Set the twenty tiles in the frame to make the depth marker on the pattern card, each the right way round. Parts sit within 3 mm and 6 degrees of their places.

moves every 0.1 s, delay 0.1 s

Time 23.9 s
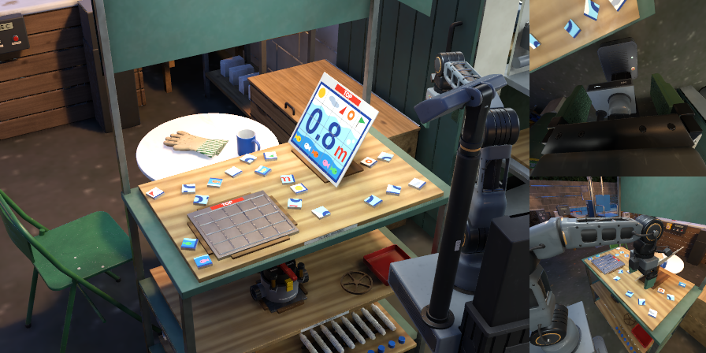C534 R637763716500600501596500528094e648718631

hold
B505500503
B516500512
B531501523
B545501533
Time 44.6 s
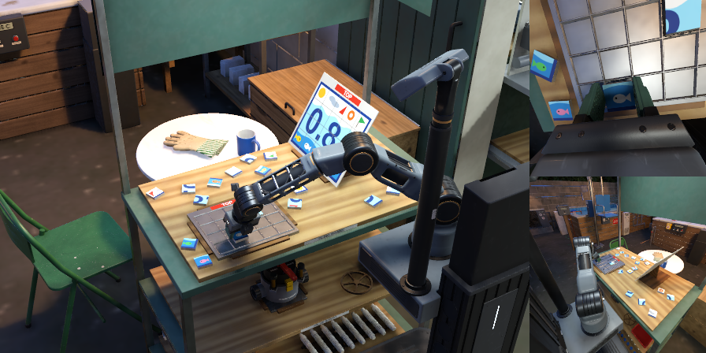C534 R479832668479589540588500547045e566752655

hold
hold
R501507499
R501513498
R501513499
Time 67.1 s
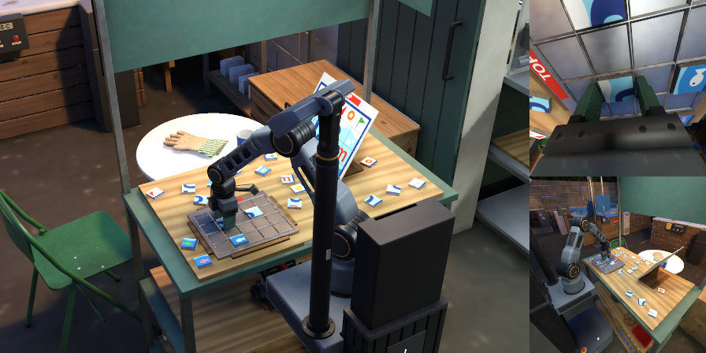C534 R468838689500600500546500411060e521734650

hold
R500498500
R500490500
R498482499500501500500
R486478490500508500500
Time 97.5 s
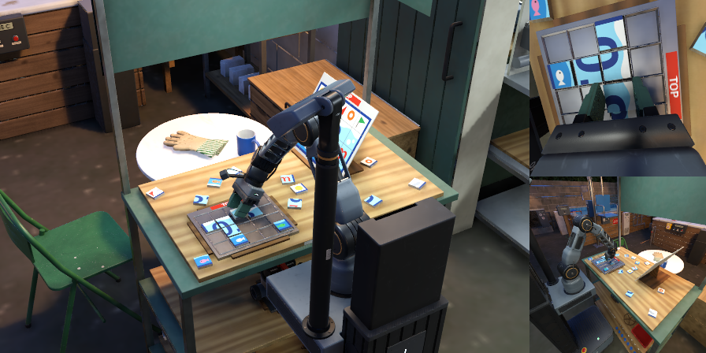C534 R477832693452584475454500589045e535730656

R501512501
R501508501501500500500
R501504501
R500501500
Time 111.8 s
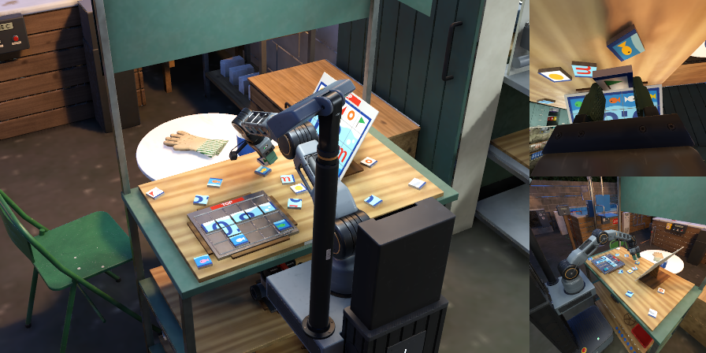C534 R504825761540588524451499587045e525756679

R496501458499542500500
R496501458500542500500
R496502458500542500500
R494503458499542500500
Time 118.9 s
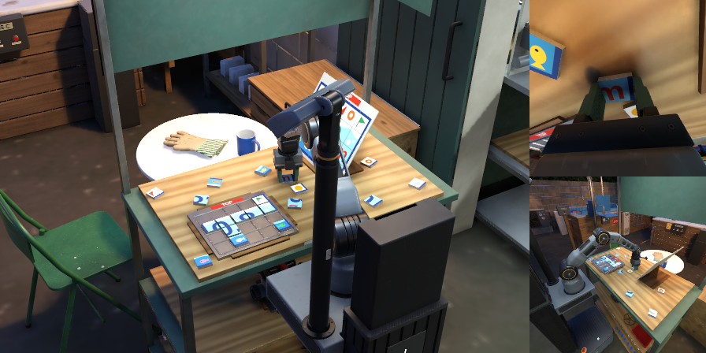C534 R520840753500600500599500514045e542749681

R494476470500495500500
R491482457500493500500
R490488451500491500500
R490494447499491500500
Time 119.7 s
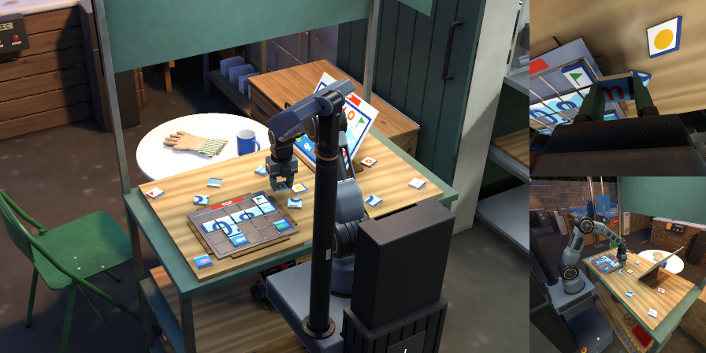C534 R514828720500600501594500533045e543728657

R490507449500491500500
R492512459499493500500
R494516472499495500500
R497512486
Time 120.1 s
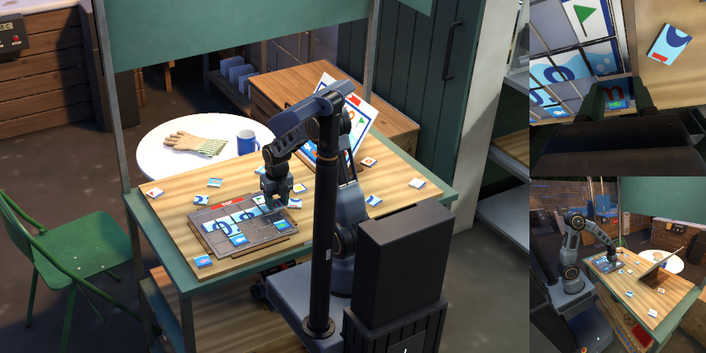C534 R510831699500600501590500544045e543723646

hold
R500500500
hold
hold
hold
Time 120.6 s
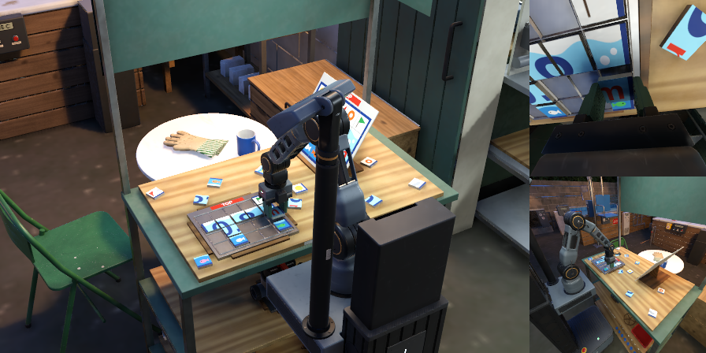C534 R509834696500600500589500546045e542723646

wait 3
R500506500
R500511500
R500511500
R500508500
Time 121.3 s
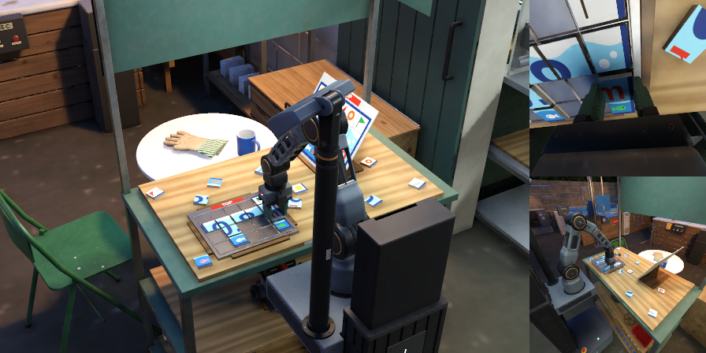C534 R509837696500600500589500546045e541724648

hold
hold
hold
R500500500500499500517
hold
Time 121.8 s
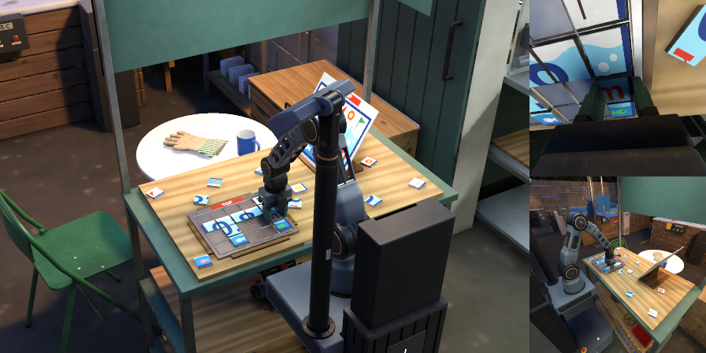C534 R509838696500600500589500546045e540725649

R501500500500500500500
R501500500
hold
hold
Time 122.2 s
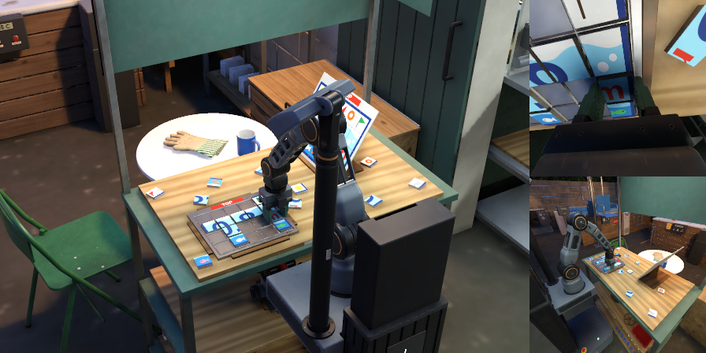C534 R509838696500600500588500547056e541725649

hold
hold
R500498500
R500490500
R501482502
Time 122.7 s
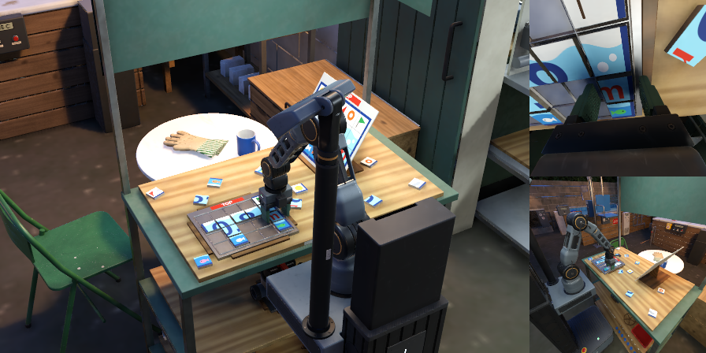C534 R509838696500600500588500547062e541724648

R507479514
R513481528
R520487541
R523494546
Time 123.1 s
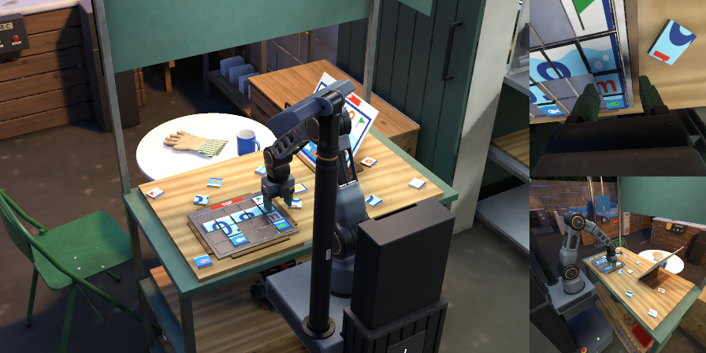C534 R512830702500600500588500547062e544723647

R524499549
R524501549
R525505549
R524509547
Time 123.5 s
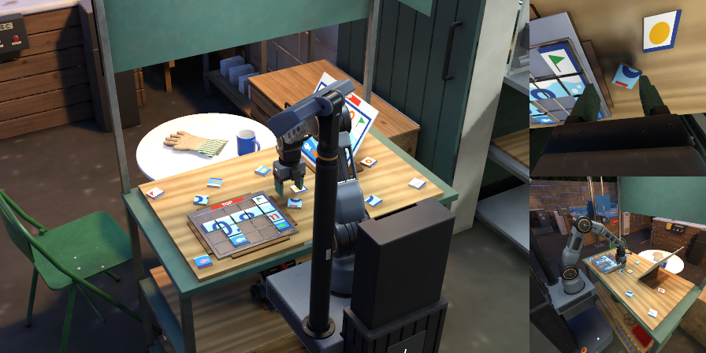C534 R522829722500600500588500547062e546728658

R518515537
R512518525
R505513512
R501505505
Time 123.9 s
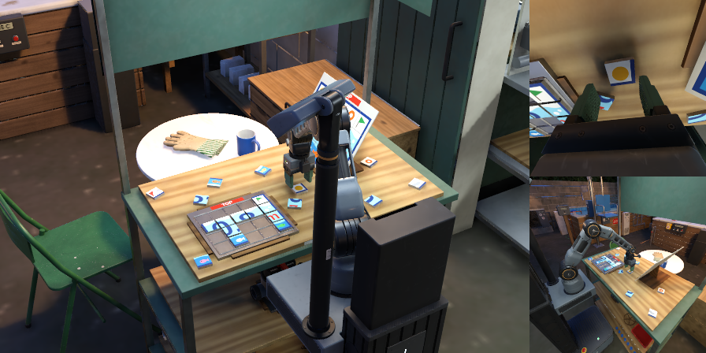C534 R530834737500600500589500547062e547735670

hold
hold
R500509500
R500517500
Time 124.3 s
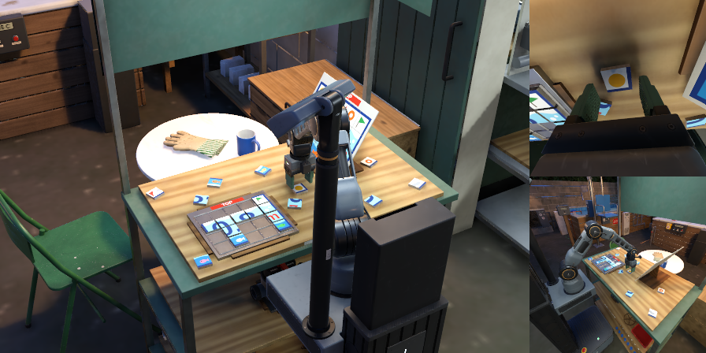C534 R530836739500600500588500547062e547737671

R500517500
R500510500500501500500
hold
R500502500
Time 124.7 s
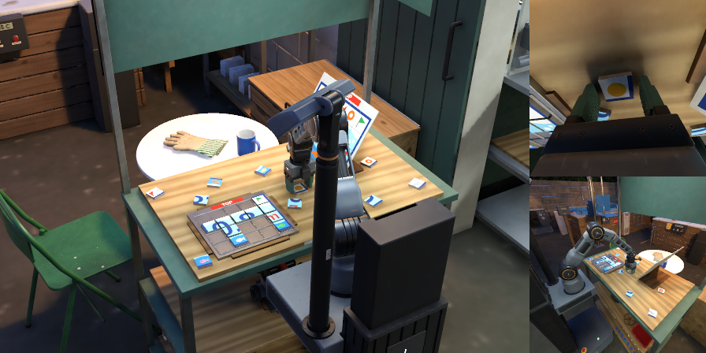C534 R530842738500600500589500546062e546739674

hold
R500500500
R500499500500500500474
hold
hold
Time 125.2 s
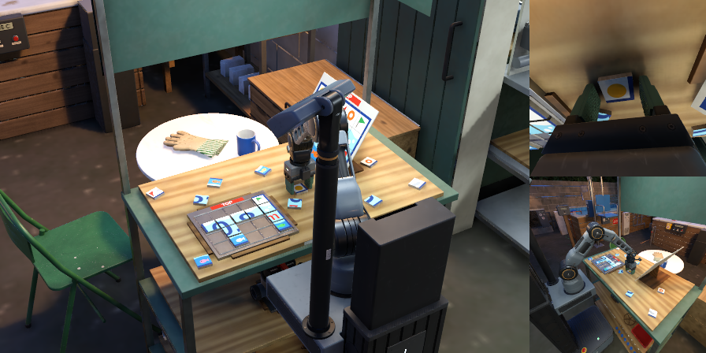C534 R530842738500600500589500546062e546739674

hold
hold
hold
R500498500
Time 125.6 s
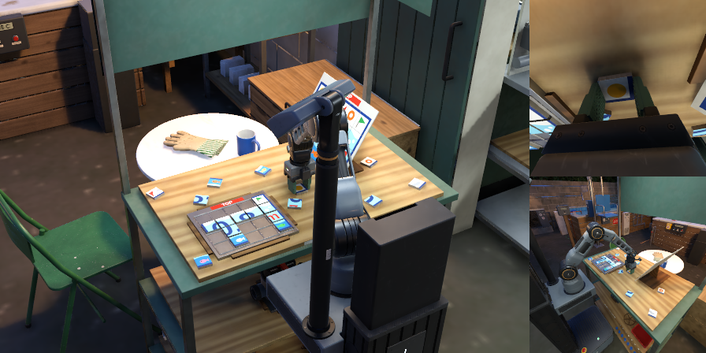C534 R530842738500600500589500546045e546739674

R500487500
R498475499500498500500
R488472493500486500500
R476477487500473500500
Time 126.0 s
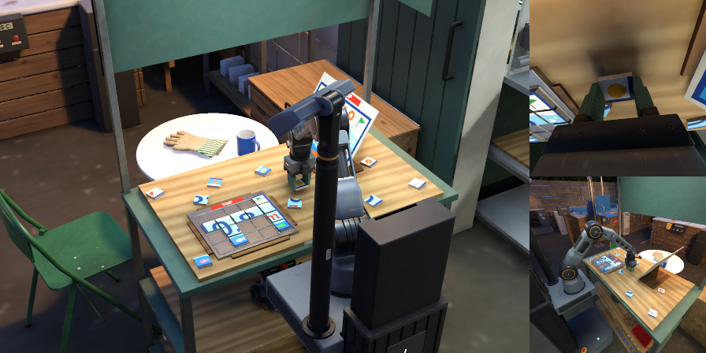C534 R529835738500600500587500549045e547737671

R468485483500464500500
R466490481499460500500
R465493480499459500500
R464494480500459501500
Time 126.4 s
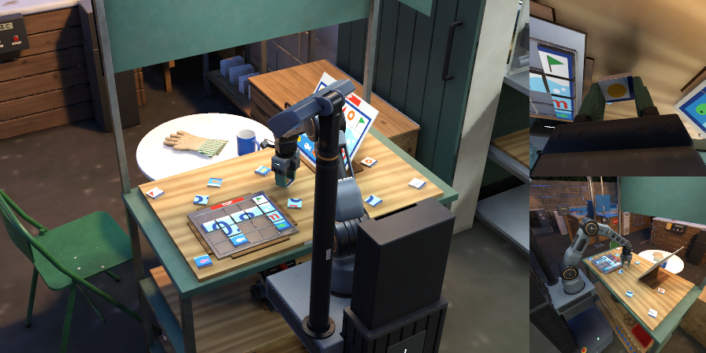C534 R516829731500600500550500586045e543733665

R464496480500459501500
R465497480500459500500
R464497480500459500500
R464498480499459500500
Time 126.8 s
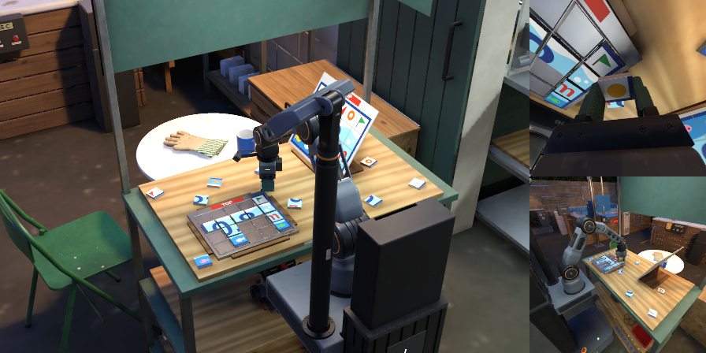C534 R501827722500600501492500600045e537731660

R464499481499459501500
R464500481499459501500
R464500480500459501500
R464501480500459500500
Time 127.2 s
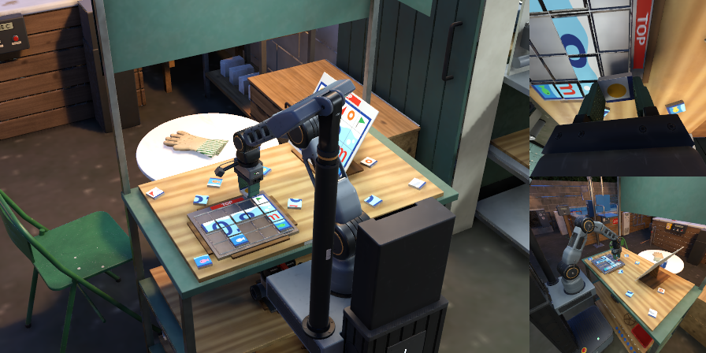C534 R485827714500600500437500578045e531732658

R464501480500458500500
R464502480500458500500
R464503480500459501500
R465504480499459501500
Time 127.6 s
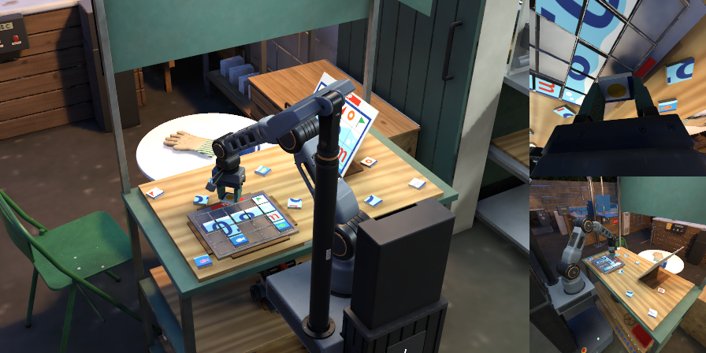C534 R470828705501600500404500527045e524734655

R465505480499459500500
R465508481500460500500
R470512484500466501500
R478514488500475501500
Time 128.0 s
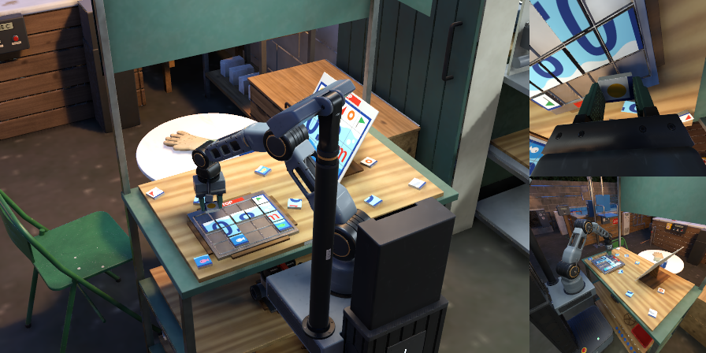C534 R455831697501600500405501469045e516738653

R489510494500487501500
hold
hold
R501499501500500500500
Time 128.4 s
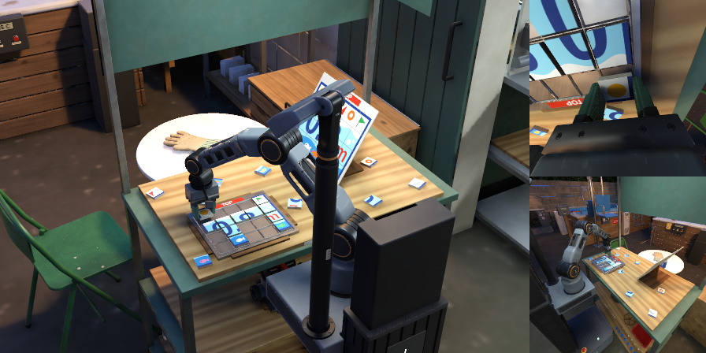C534 R451834694500600500411500454045e512742653

hold
R500501500
R499506499
R498511497
R499511498
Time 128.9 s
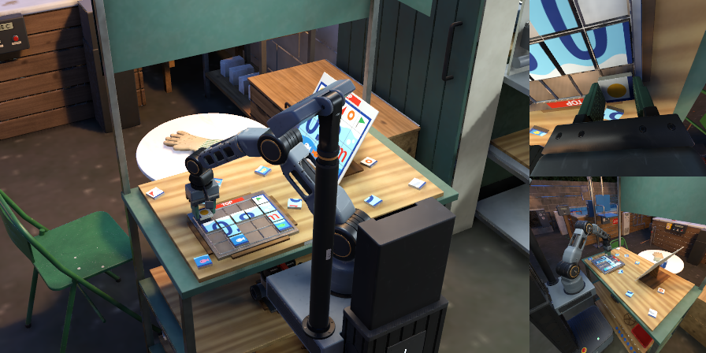C534 R451836694500600500411500454045e511743653

R500508499
hold
hold
R500500500
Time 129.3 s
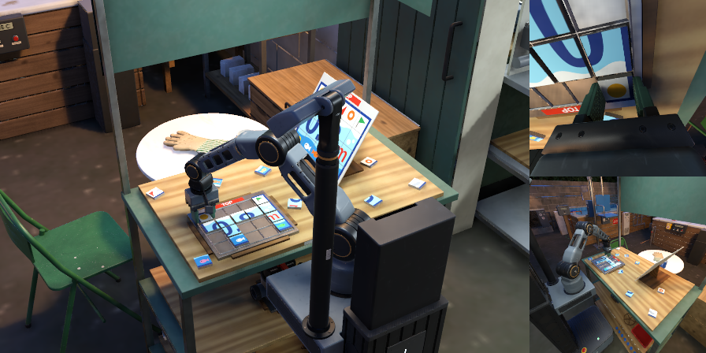C534 R450838694500600500411500453045e511743654

hold
R500500500500500500517
hold
hold
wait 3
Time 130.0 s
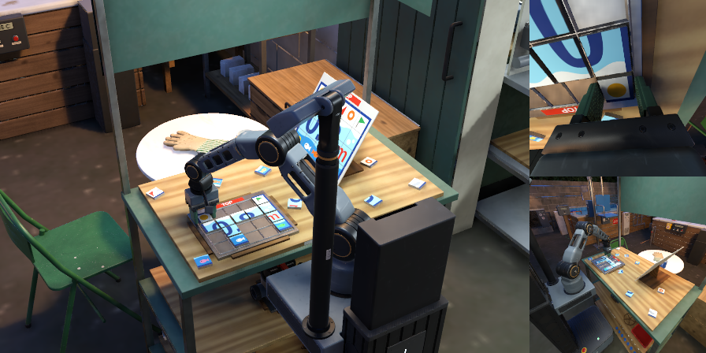C534 R450839694500600500411500454055e511743654

hold
R501500501
R501498501
R501490500
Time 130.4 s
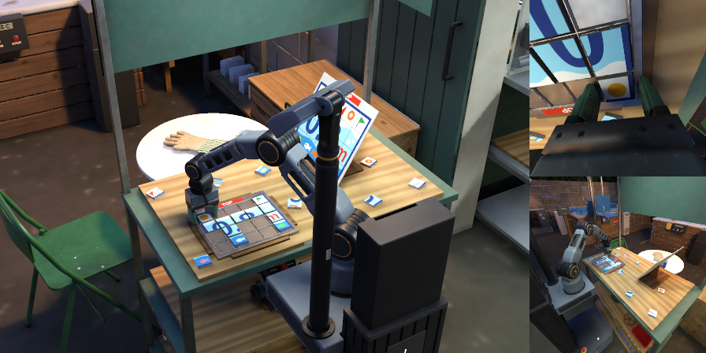C534 R451838694500600500411500454062e511743654

R498482502
R487477511505497503500
R475478522510494506500
R464484530514492508500
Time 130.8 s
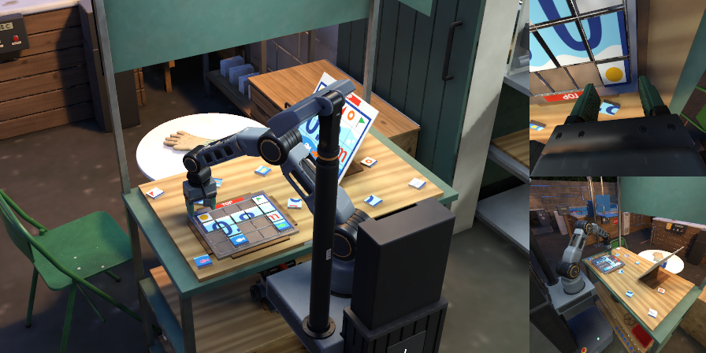C534 R447831697497600505413500451062e512742653

R459490536516491510500
R456495539517490512500
R455497540518490513500
R455499540517490514500
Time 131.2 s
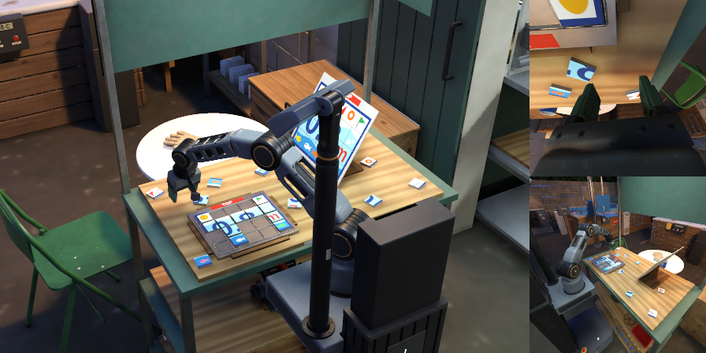C534 R428827714478593528421500438062e506751656

R455501539517490514500
R456504538516491515500
R458508535515491515500
R467513527511493512500
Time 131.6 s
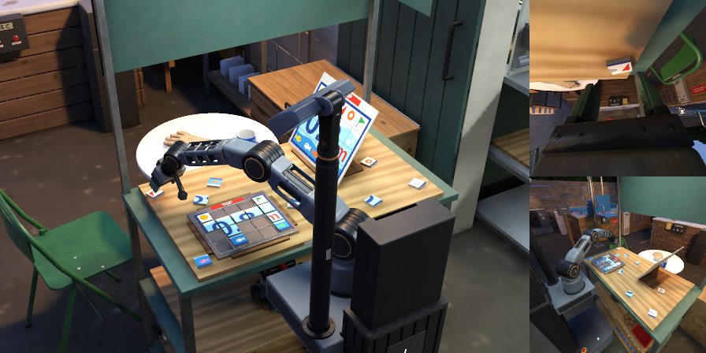C534 R409828729456579543430500428062e499766662

R478515518507495508500
R489510508504497504500
R496505503502499502500
hold
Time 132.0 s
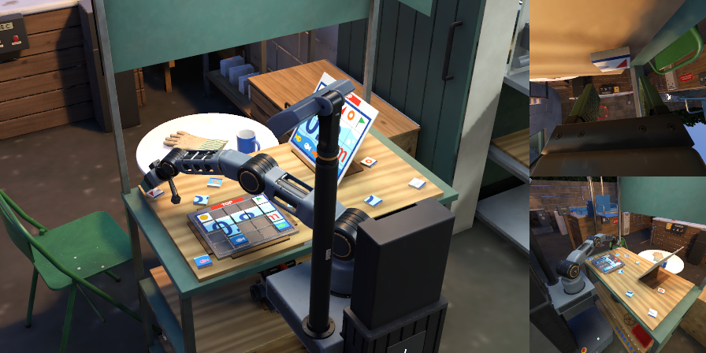C534 R403832734448572546434500425062e497775665

hold
R501509500
R501517499
R501518500
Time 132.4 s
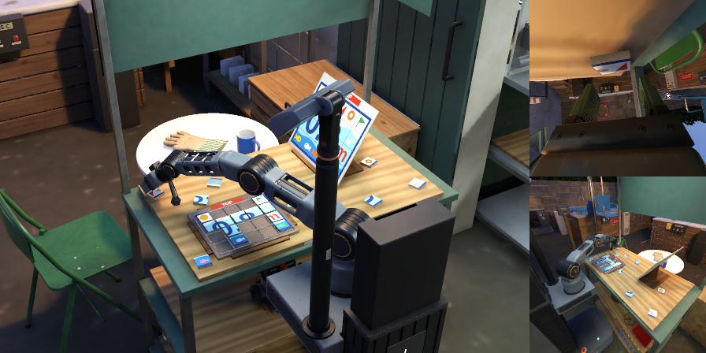C534 R404835734448572546434500425062e497776665

R500511500
R501504501
hold
R500500500500501500500
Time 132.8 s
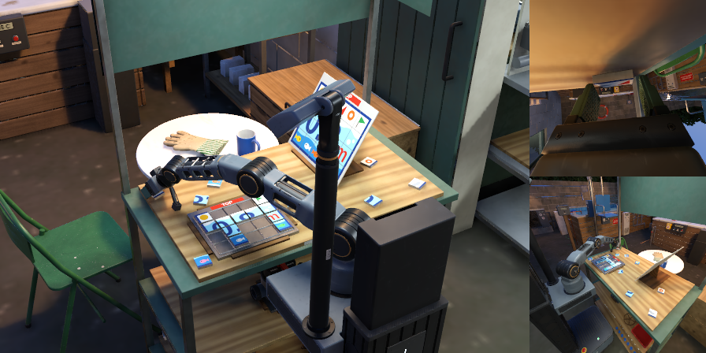C534 R404839734448572546434500425062e497778665

hold
hold
R500500500500500500474
hold
hold
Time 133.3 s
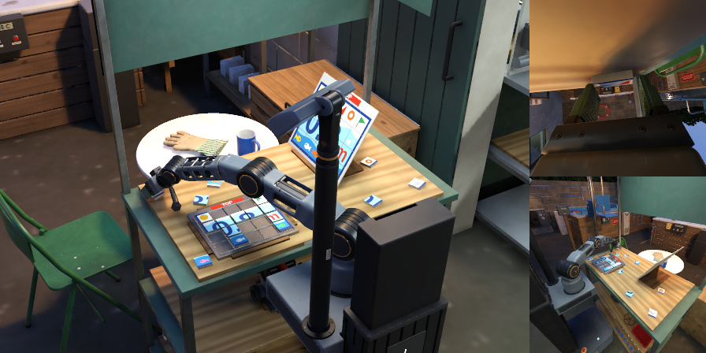C534 R404839734448572547433500426062e496778665

hold
hold
hold
R500497500
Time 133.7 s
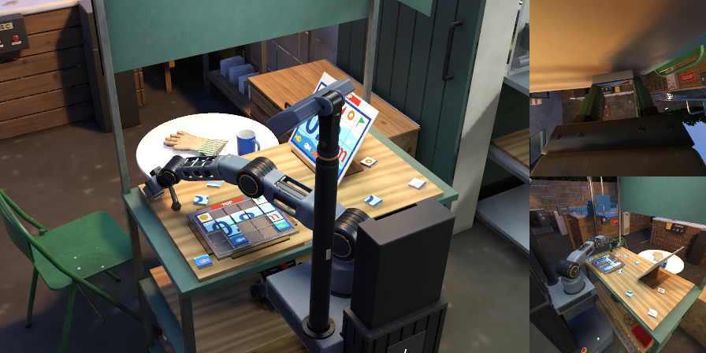C534 R404839734448572547433500426045e496778665

R500486500
R501475499500502500500
R509474497500512500500
R517480495500523499500
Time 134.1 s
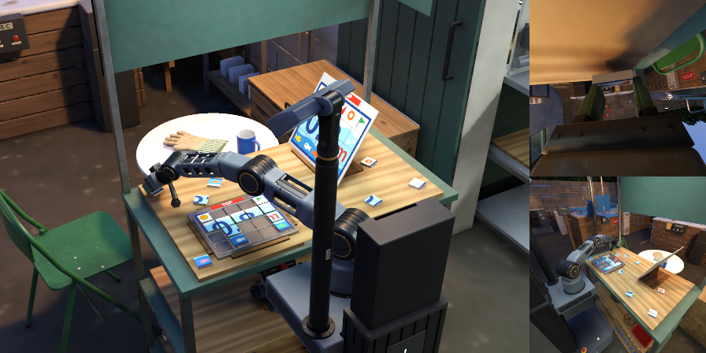C534 R404834734449572547432500426045e497775664

R524485493500532499500
R529489493501538500500
R532492492501542500500
R533494490501543500500
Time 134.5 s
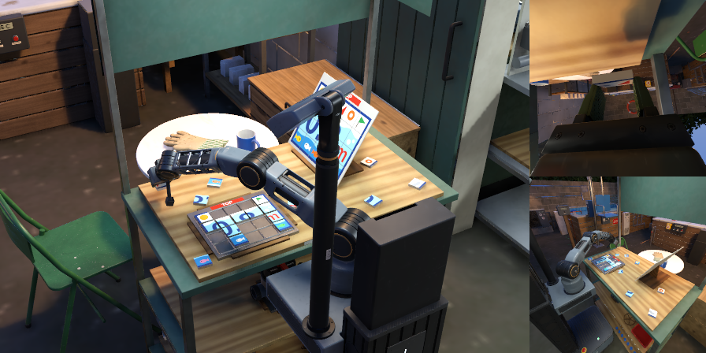C534 R413827731472572563408500460045e497766658

R535494489501543499500
R537496487500543499500
R541497485500544499500
R544498482500543499500
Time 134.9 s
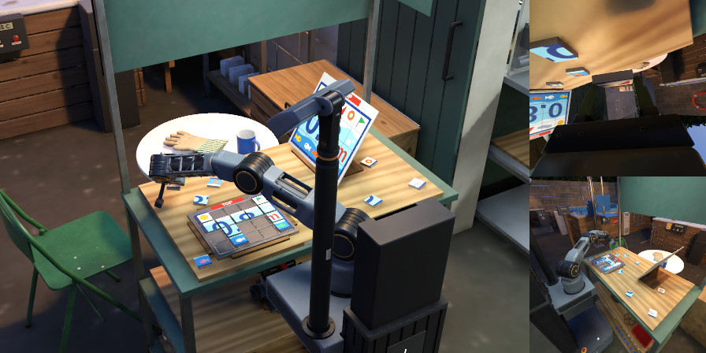C534 R427824727514572568402500520045e494769655

R549499480500543499500
R553500479500543500500
R551501479500543500500
R545501481499543499500
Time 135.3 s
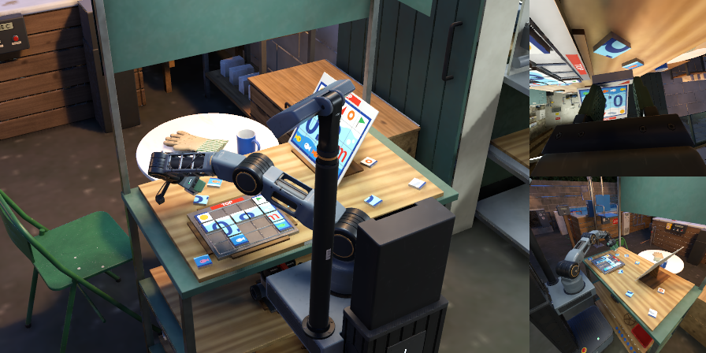C534 R447824719550572548432499573045e495768656

R537503483499543499500
R531503485499543499500
R526503486499543499500
R522503487499543500500
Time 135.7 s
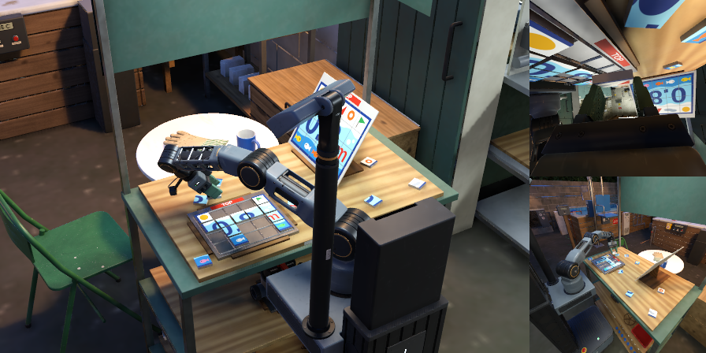C534 R463825712569572510486499599045e498769662

R520504488500543500500
R518504489500543500500
R516505489499543500500
R513506490499543500500
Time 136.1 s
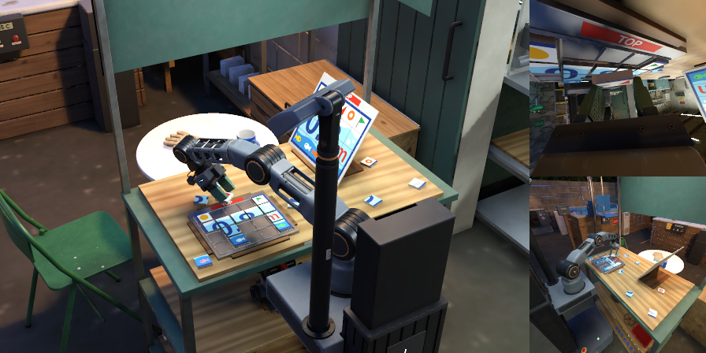C534 R471826707562572469546499589045e503769669

R509508493500538500500
R504511495500530500500
R501509497499519500500
R500504499
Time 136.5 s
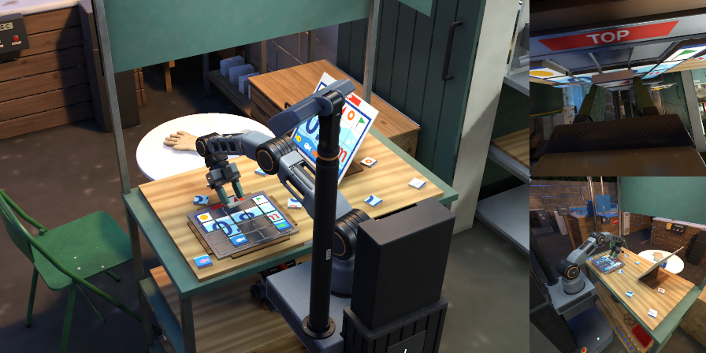C534 R475830703535572440587499550045e512764675

hold
hold
R500507500
R500513499
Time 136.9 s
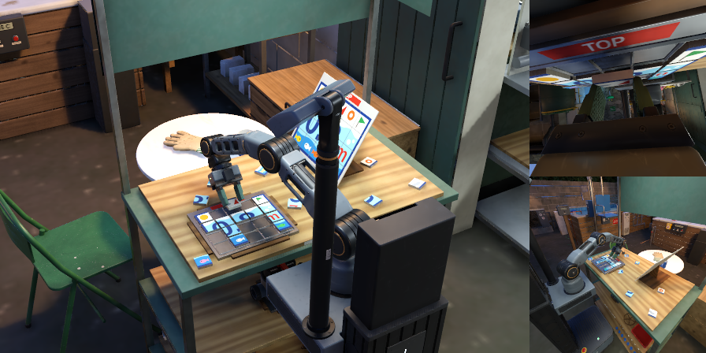C534 R475831703533572438588500547045e512765675

R500513500501500500500
R501508500
R501504500
hold
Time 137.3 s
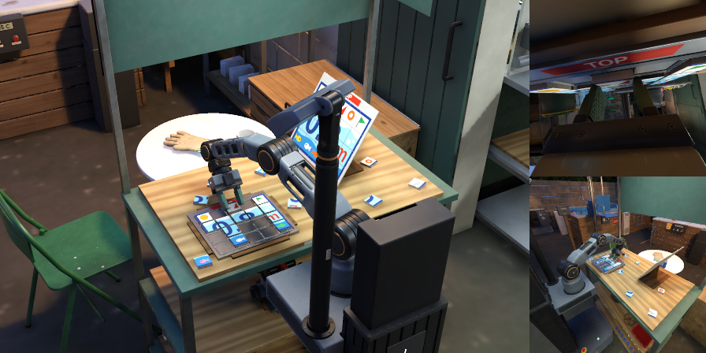C534 R475835703533572439588500547045e511766676

hold
hold
R500499500500500500517
hold
R500500500
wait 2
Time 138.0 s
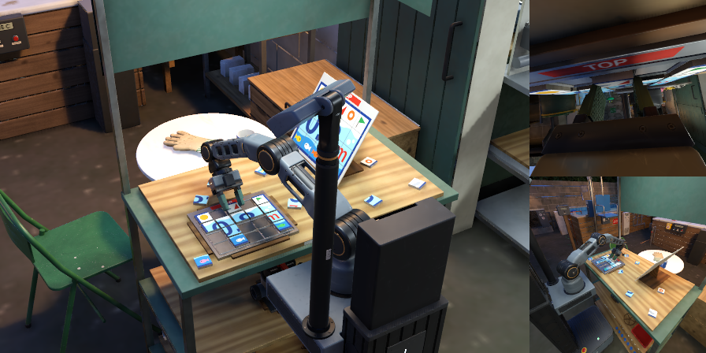C534 R475836703533572439588500547048e511766676

hold
hold
hold
R500494500
R500485500
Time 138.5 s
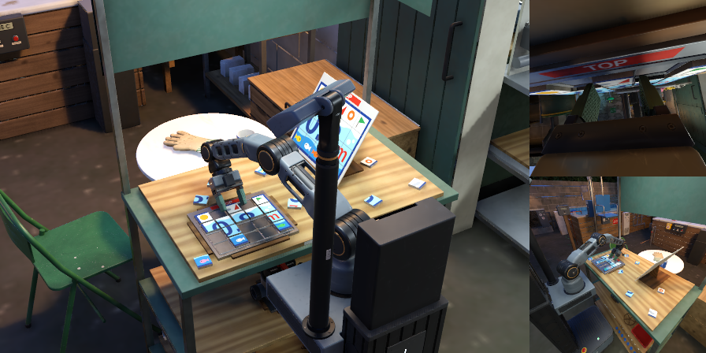C534 R475836703533572439588500547062e511766676

R496480508504495503500
R491482524512486508500
R484488538519479514500
R480494547522475519500
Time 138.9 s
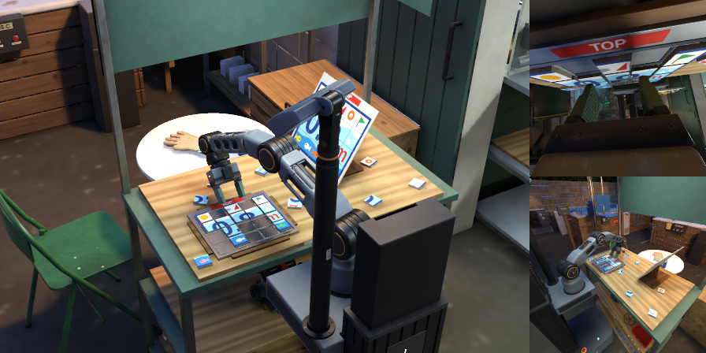C534 R474829708534578448584500554062e511764674

R478500551522473522500
R477503553520472524500
R476504552518472526500
R475506551516471529500
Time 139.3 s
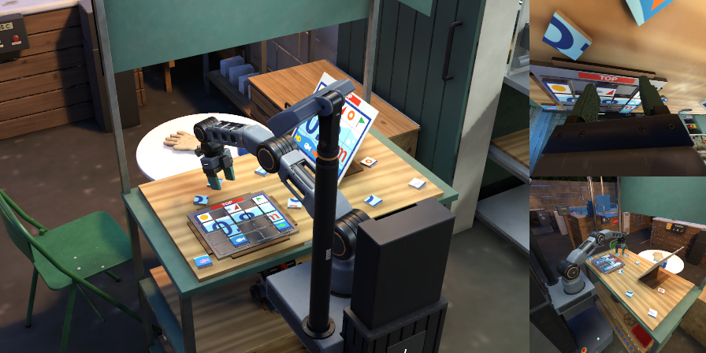C534 R465828728519597485558501582062e511763674

R477511544512475527500
R482517534508481521500
R488517522505488514500
R494509510503494507500
